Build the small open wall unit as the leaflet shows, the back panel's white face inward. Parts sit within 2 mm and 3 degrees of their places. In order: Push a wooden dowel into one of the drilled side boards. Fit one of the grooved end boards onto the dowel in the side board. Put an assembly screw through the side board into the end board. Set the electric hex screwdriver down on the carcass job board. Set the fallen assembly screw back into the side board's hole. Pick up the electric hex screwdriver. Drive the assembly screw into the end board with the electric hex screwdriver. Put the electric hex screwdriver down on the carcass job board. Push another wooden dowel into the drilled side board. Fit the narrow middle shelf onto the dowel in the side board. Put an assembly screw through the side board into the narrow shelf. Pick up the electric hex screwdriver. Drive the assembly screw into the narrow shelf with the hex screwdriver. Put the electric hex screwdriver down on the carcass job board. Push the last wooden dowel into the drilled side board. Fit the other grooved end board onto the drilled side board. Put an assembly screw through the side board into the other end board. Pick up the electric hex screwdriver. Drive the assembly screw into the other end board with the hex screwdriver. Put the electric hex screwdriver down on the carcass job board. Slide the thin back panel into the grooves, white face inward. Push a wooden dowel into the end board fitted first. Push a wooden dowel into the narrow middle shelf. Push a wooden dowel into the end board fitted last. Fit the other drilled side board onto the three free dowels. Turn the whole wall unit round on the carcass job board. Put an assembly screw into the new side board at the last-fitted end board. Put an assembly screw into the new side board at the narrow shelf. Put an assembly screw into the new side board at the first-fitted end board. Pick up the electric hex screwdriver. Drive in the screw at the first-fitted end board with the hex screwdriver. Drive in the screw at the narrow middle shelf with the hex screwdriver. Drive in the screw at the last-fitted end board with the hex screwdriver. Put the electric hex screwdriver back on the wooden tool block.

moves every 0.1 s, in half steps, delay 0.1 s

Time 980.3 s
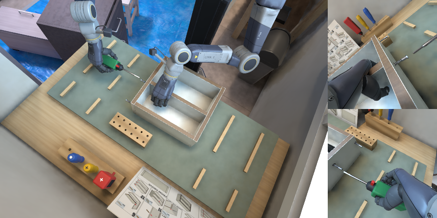C570 R453683369547586521459542419037t515519625i521571626m504571626r487570622l471569609e430613457 L506696337503600504551495586033t515477624i521429625m504429625r487428621l472426610e592663369

hold
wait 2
Rt502533490m500491497l501497500 Lt499500501
hold
hold
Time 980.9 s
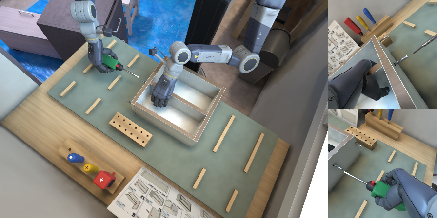C570 R453683369547586521459542419036t515519625i521571626m503570626r487570622l472569609e430613457 L506697337503600504551495586034t515478625i521429625m504429625r487428621l472427610e592663369

hold
Lt500497500i500503500m500503500r500502500l500502500
Li500505500m500505500r500505500l500505500
Lt501498499i500505500m500505500
Li500506500m500505500r500505500l501505500
